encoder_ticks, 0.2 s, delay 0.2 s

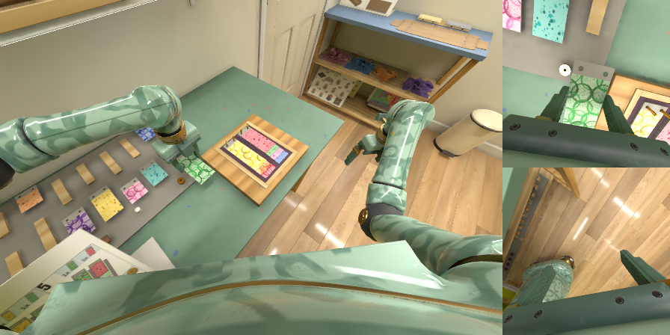R joints 29 14 26 92 113 159 82, 439 -457 15, 0 0 -100, 0 -100 0, 110. L joints 80 39 -84 109 110 -109 150, 448 155 95, 0 1 -100, 71 -71 0, 57. Torso joints 312. Base. Camera 144 -7 532, 51 -6 -86, -11 -99 0
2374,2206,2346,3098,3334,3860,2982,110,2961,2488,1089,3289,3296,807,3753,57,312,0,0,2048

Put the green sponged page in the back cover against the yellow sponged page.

2374,2206,2346,3099,3334,3861,2982,110,2976,2395,1059,3280,3292,812,3839,47,312,0,0,2048
